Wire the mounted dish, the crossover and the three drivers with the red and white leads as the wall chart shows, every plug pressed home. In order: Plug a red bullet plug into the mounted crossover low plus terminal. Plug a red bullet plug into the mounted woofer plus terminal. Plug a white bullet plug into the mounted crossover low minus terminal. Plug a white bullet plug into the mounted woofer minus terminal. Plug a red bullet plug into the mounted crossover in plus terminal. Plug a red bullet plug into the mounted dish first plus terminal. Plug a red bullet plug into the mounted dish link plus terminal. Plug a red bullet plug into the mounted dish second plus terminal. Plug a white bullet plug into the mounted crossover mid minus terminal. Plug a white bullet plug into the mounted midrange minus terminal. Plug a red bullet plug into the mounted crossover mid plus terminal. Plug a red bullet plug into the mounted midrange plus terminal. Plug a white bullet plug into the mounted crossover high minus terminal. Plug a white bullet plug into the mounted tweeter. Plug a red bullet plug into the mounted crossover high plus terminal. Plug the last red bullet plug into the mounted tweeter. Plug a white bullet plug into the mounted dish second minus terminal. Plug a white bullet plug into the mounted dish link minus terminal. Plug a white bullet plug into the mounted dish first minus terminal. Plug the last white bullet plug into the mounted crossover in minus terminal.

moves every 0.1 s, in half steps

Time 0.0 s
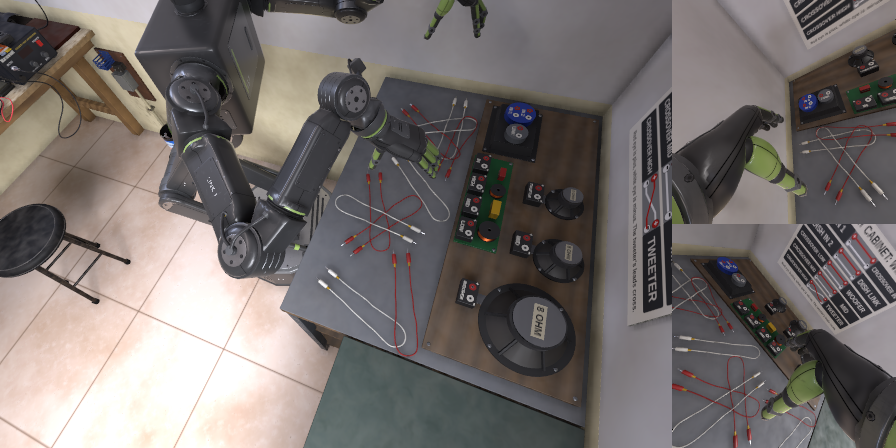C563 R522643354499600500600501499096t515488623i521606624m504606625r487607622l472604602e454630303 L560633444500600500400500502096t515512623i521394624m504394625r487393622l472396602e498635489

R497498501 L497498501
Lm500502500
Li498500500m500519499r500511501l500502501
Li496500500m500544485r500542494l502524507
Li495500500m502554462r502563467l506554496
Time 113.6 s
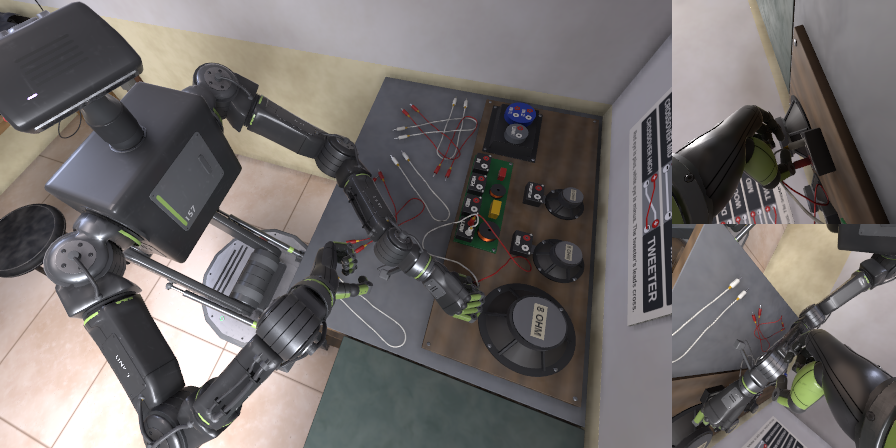C563 R499650301578557528447535577011t517529606i518565607m506544574r490540566l479539560e426652237 L563686296590543512485505599008t517470606i518436607m506457571r490459563l478460557e486670384

R421502610473446482500 Lt500504501i499496501m500500502l500500502
R423500611473446482500 Lt500501500r500500502
R423500611473446482500 Li500501500m500500502
R423500609473446482500 Lm500500502l501500501
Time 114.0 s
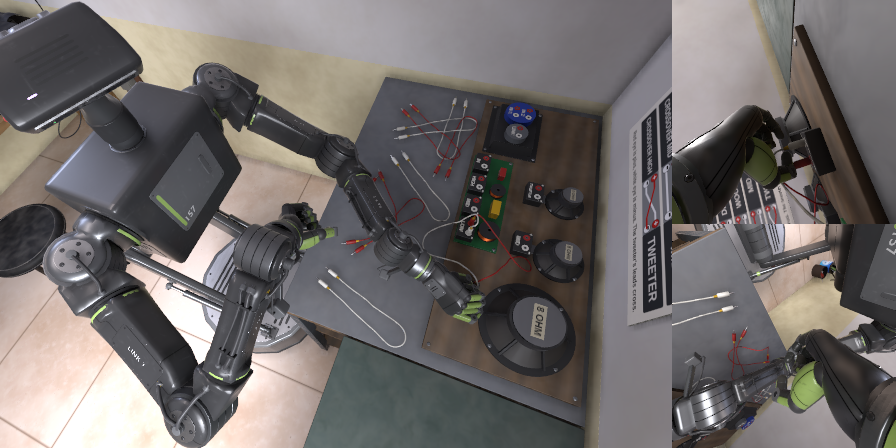C563 R482650325570554546429556542011t517529606i518565607m506544574r490540566l479539560e434651243 L563686296590543512484505599011t517472607i517435608m506457573r490459566l478460559e486670384

R423500609472446484500e564464556 Lt500499500
R427500606472448484500 Lm500499501
R443500583478458489500
R460500555486472492500 Lt500496500i500504500
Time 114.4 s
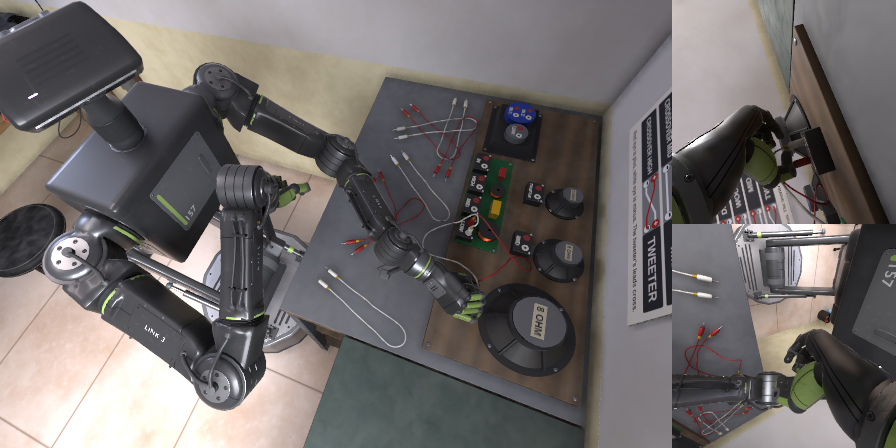C563 R468651345558557558427568506011t517529606i518565607m506544574r490540566l479539560e447643256 L563686297590543512484505599010t518471607i517435608m506456574r490459566l479460559e486670384

R481498527493486497500 L497496501502500501500t500498499i500503499r500500499
R493498508498496499500 Lt500497500i500503500
Lt500498499i500502499
L496496500t500499500i500501500
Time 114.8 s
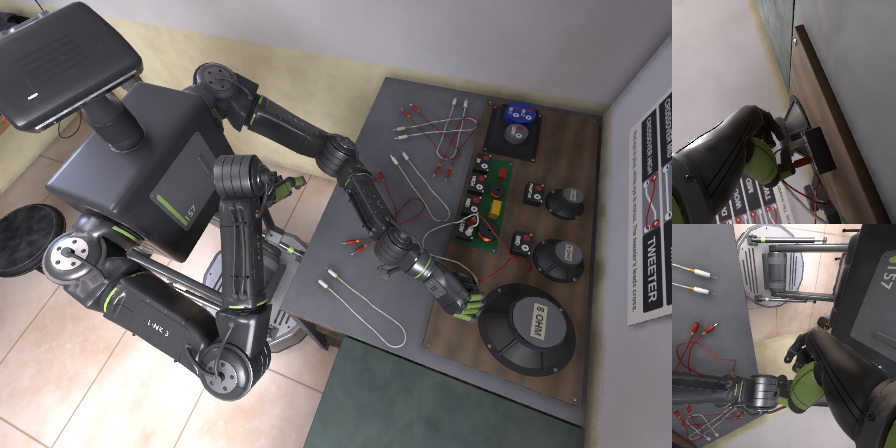C563 R466651347557557559428569502011t517529606i518565607m506544574r490540566l479539560e449641260 L563686297589543512484504599005t518467606i518438607m506456574r490459566l479460559e486670384

L485486500t500499499i500503499
L473476498t500500501i500500501
L469464496t500498499i500503499
L468454498499498504500t500500501i500499500
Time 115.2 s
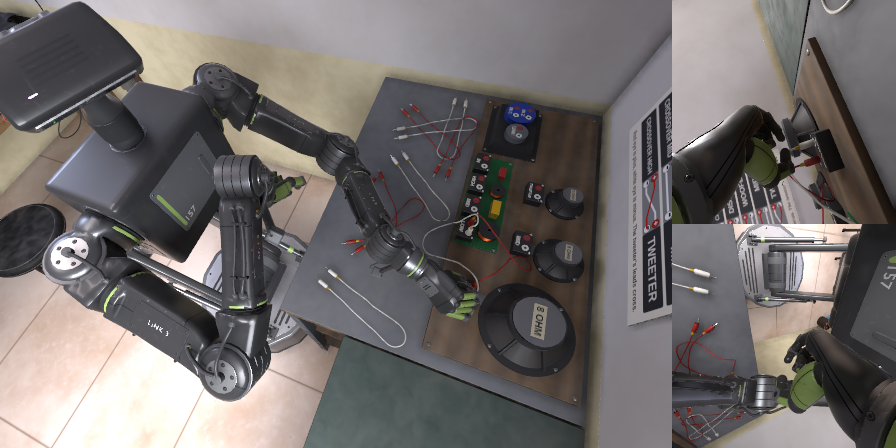C563 R466651347557557559428569503011t517529606i518565607m506544574r490540566l479539560e449642259 L558681296589543512484505599003t518466606i518440607m506456574r490459566l479460559e486670385

L454442507496498520500
L432436518494498541500t500505501i499495501
L413440528494502552500
L402450534495508554500
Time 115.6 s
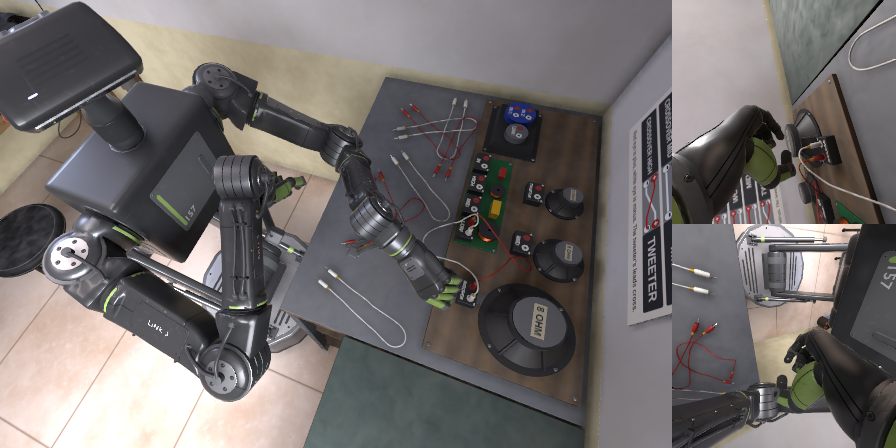C563 R466651347557557559428569503011t517529606i518565607m506544574r490540566l479539560e449642259 L542670300573568509484504599009t517470607i517435608m506456574r490459566l479460559e489666387

L400464539496512557500i500499500
L407476544498514558500
L415490550498518559500
L424502555499518560500
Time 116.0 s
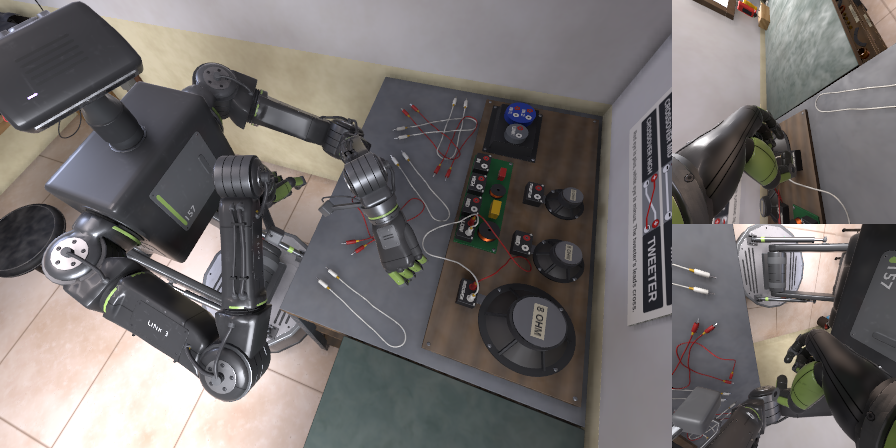C563 R466651347557557559428569503011t517529606i518565607m506544574r490540566l479539560e449642259 L522667309540591500496502600010t517471607i518435608m506456574r490459566l479460559e490665393

L434516562499520560500
L445528566499520560500
L459544570499518560500
L469556572501518561500
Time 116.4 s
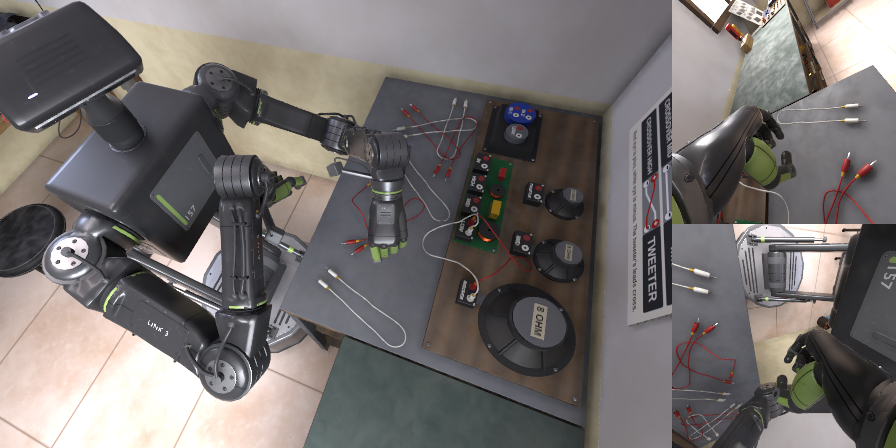C563 R466651347557557559428569503011t517529606i518565607m506544574r490540566l479539560e449642259 L510674323499600497509504599010t517471607i518435608m506456574r490459566l479460559e488670401

L483570575501516561500
L492576572500514558500
L495562554499508545500
L496538531500504528500
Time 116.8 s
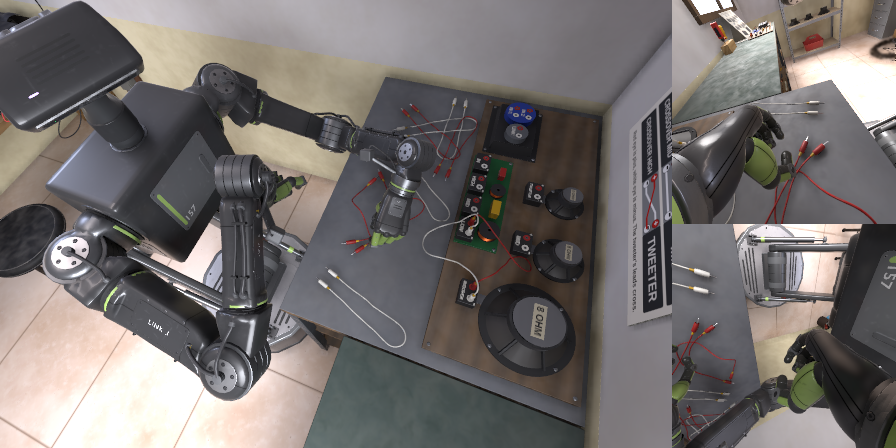C563 R467651347557557559428569503011t517529606i518565607m506544574r490540566l479539560e449642259 L507688337463593497516509598010t517471607i518435608m506456574r490459566l479460559e483677408

L495520513500502515500
L496508505
hold
L500500500
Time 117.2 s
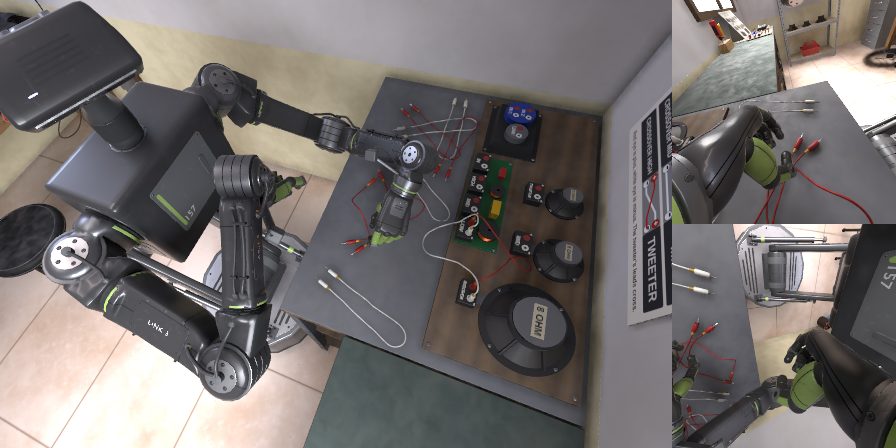C563 R466651347557557559428569503011t517529606i518565607m506544574r490540566l479539560e449642259 L506690338459591498516510598010t517471607i518435608m506456574r490459566l479460559e482678409

hold
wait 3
L496496499
R496498499 L497496497
L497498497
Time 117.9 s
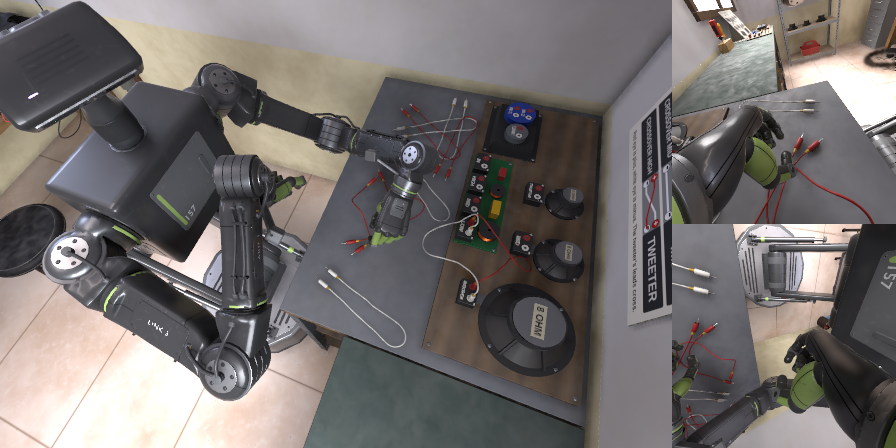C563 R466651347557557559428569502011t517529606i518565607m506544574r490540566l479539560e449642259 L506690337459591498516510598010t517471607i518435608m506456574r490459566l479460559e482678409

hold
hold
hold
L477514499
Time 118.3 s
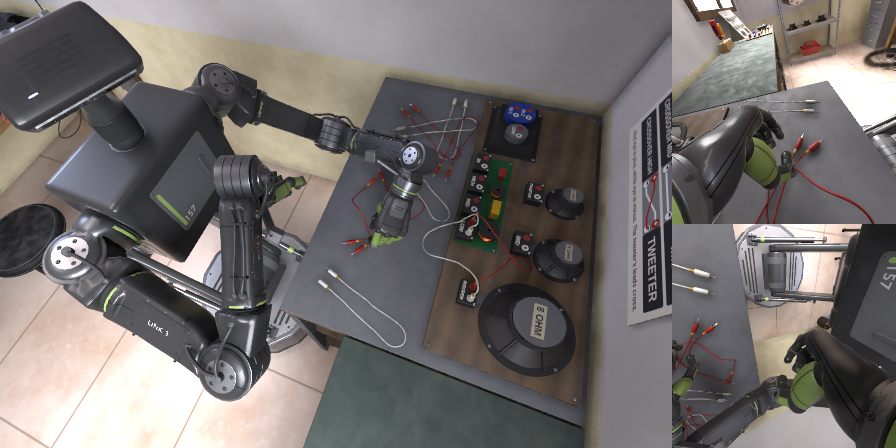C563 R466651347557557559428569503011t517529606i518565607m506544574r490540566l479539560e449642259 L506690337459591498516510598010t517471607i518435608m506456574r490459566l479460559e482678409

L456530497499500502500
L445538497499502502500
R498498499 L449538499
L464538498
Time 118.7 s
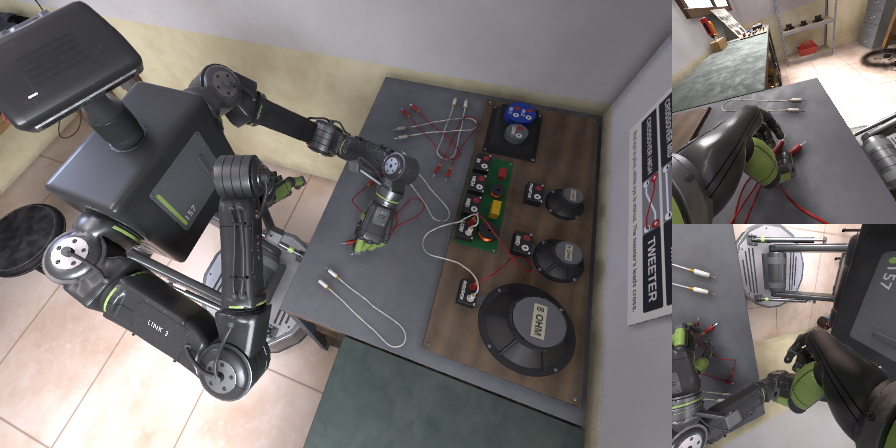C563 R466651347557557559428569502011t517529606i518565607m506544574r490540566l479539560e449642259 L495699337458591498517510598010t517471607i518435608m506456574r490459566l479460559e476684412

L481536499
L492530499
L496526500t500495500i500505500
L498516499
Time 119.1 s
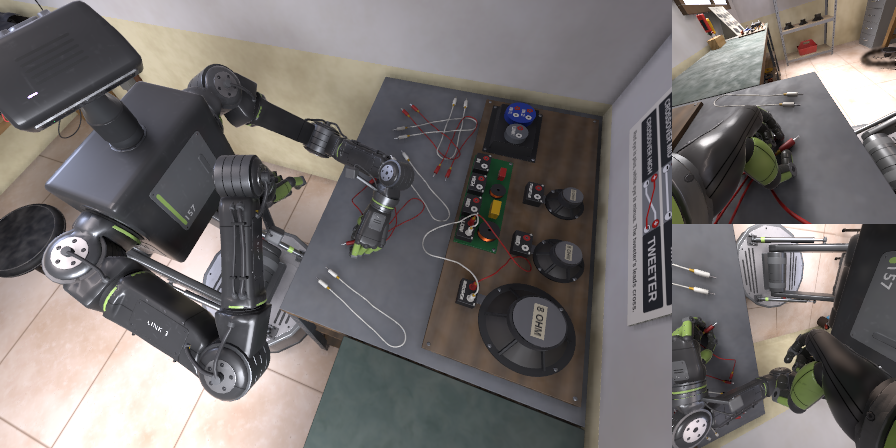C563 R466651347557557559428569502011t517529606i518565607m506544574r490540566l479539560e449642259 L494704337458591497517511598007t519469605i518437608m506456574r490459566l479460559e473687413

L498516499i501505500
L496516499i501505500
Lt498499501i501505500m500500501
Lt498499501i500505500
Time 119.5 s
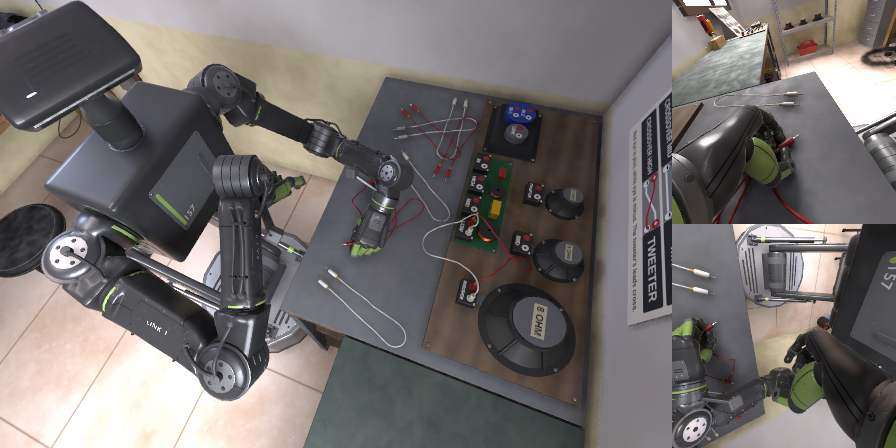C563 R466651347557557559428569502011t517529606i518565607m506544574r490540566l479539560e449642259 L494704337458591497517511598001t519466605i519442608m506456573r490459566l479460559e473687413

Lt498502501i500501499
Lt498498499i500504497m500500499r500500499l500500499
Lt499495498i501506496m500500497r500500497l500500497
Lt499494498i501507496m500500497
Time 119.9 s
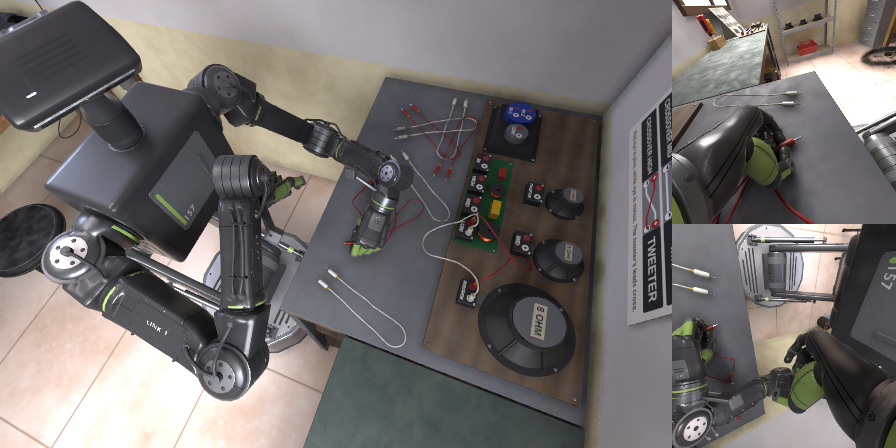C563 R466651347557557559428569502011t517529606i518565607m506544574r490540566l479539560e449642259 L494705337458591497517511598000t519465604i519444607m506456571r490460564l479460557e473687413

Lt499494499i501507497m500500497r500500497l501500498
Lm500500497r500500497l501499498
L498502499501500498500m500500497l500499498
L498476499499500487500m500500497r500500497l500500498
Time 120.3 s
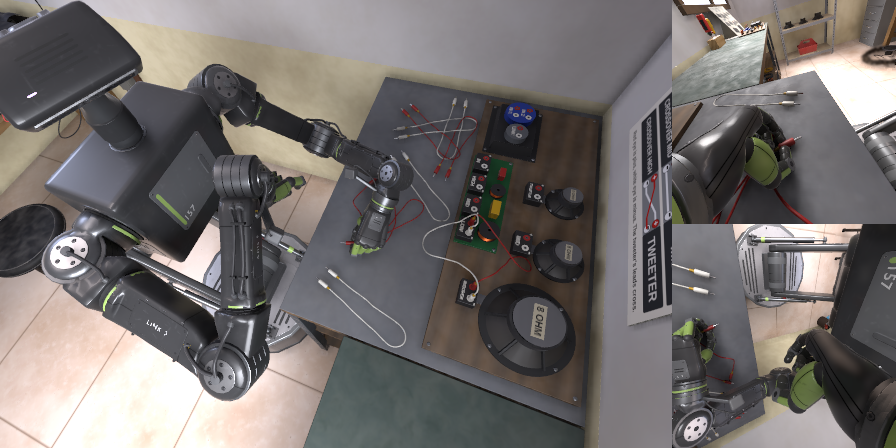C563 R466651347557557559428569503011t517529606i518565607m506544574r490540566l479539560e449642259 L494704337460592497517510598000t519465605i519444607m506456567r490460561l479459554e473687413

L500438500496500473500m500500497l500500498
L505394504493500458500i501506497m500500497r500499497l500499498
L509366506491498449500t501497499i501504499m500500497l500499498
L513360505490498444500m500499498
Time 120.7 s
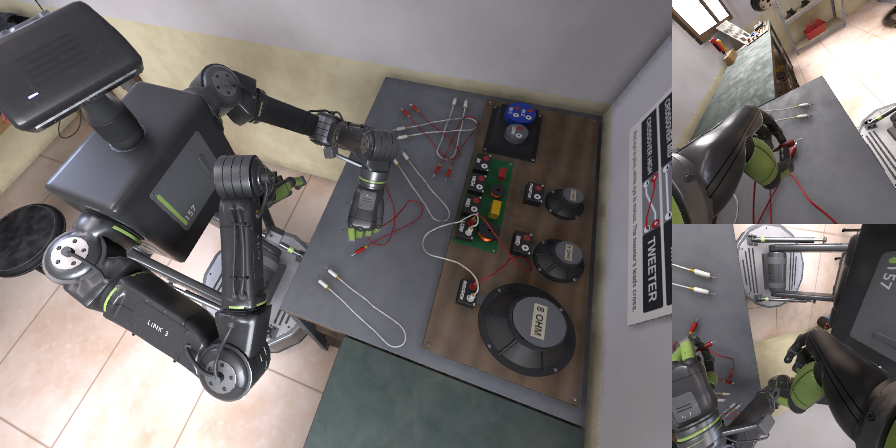C563 R466651347557557559428569503011t517529606i518565607m506544574r490540566l479539560e449642259 L497682337491599492519510598000t518465605i519444608m506456564r490459558l479459552e478681417

L517364505490500444500t501495498i501505498r499499499
L524364505489500442500t500497499i500503498e544440492
L527366507489498442500r500499499e543438489
L527370507490498444500m500500501r500499500e541434490
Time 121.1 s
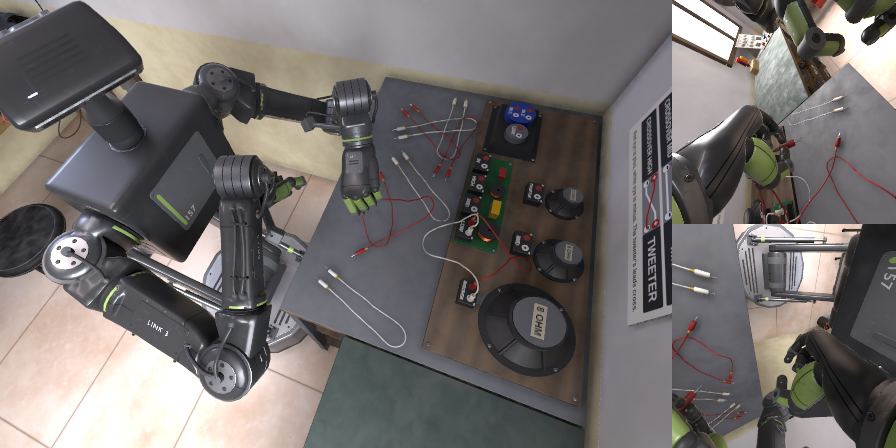C563 R466651347557557559428569503011t517529606i518565607m506544574r490540566l479539560e449642259 L504653339534593485522508597000t518465606i519444608m506455563r490458557l478459552e487669416

L529368509491498442500t501496498i501504498e538428492
L531370508491498442500
L531372508491500442500
L530372506491500442500
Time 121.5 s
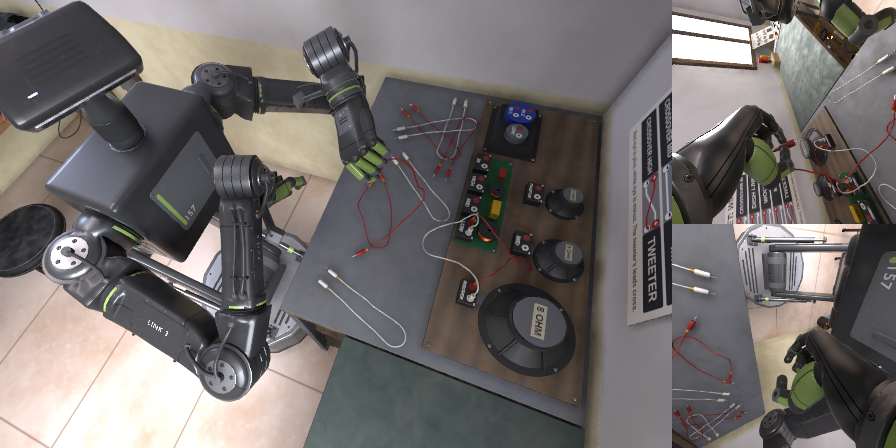C563 R466651347557557559428569503011t517529606i518565607m506544574r490540566l479539560e449642259 L513625341569569480524505597000t518465606i519444608m506455564r490457557l478459552e494653415

L527374507489498442500
L526372506489498442500i500504499
L522372505491498442500t501495498i500504498
L518372503491498442500e508454490
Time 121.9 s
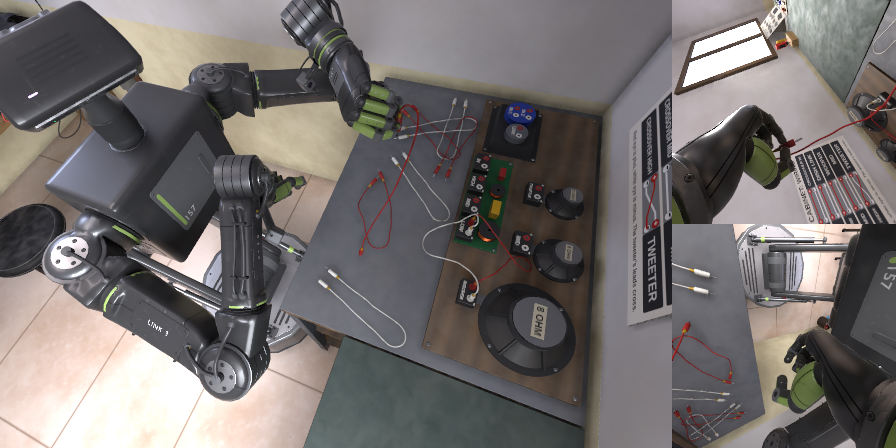C563 R466651347557557559428569502011t517529606i518565607m506544574r490540566l479539560e449642259 L519596342592533477523502597000t518465606i519444608m506455564r490457557l478459552e497640415

L514380503491498447500t501494498i501505498
L506408500492500460500t501494497i501506497m500500499r500500499
L502442501495500474500t501493497
L498472499497500486500r500499499
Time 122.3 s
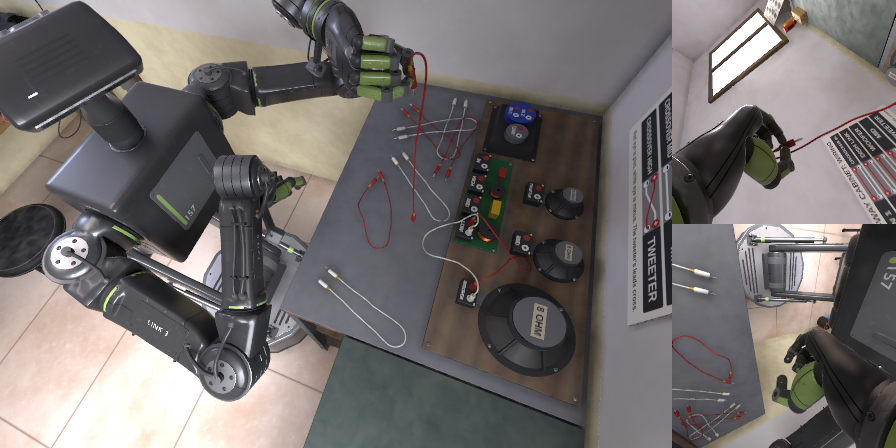C563 R466651347557557559428569503011t517529606i518565607m506544574r490540566l479539560e449642259 L521578342597508477523500597000t518465606i519445608m506455563r490458556l478459551e498633413

Lt501495498i501504498l500499499
Lt501496498
Lm500500501l500500501
Lr500501501
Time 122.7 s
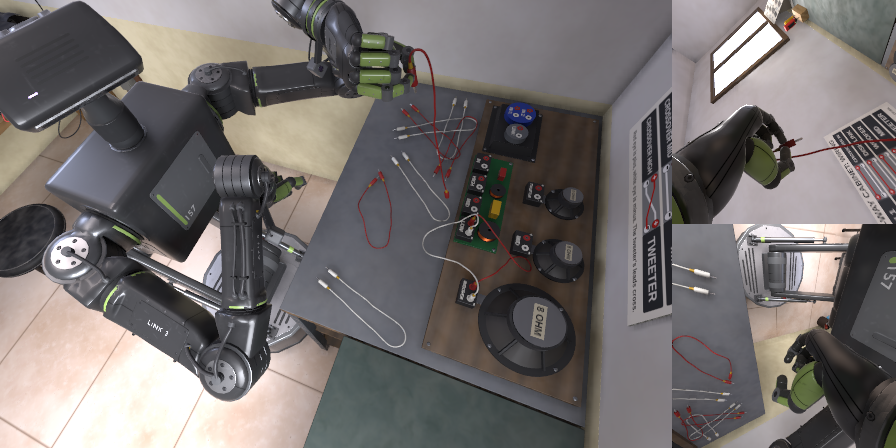C563 R466651347557557559428569503011t517529606i518565607m506544574r490540566l479539560e449642259 L521578342597507477523500597000t519465606i519444609m506455563r490457556l478458551e498633413

hold
hold
L532518506
L567536516
